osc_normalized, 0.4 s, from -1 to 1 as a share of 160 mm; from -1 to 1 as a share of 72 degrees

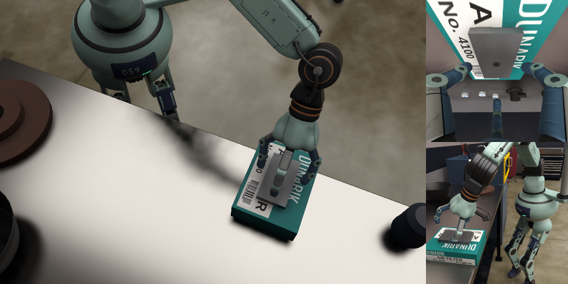R 655 195 102, 37 -36 -86, 92 30 26, 97, tips 0 -57 147, 49 28 147, -49 28 147. Camera 928 -67 811, -49 19 -85, 36 93 0

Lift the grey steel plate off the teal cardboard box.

[0.006, -0.014, -0.042, 0.000, 0.000, 0.000, -0.37, 0.000, 0.000, 0.000, 0.000, 0.000, 0.000, 0.000, 0.000, 0.000]
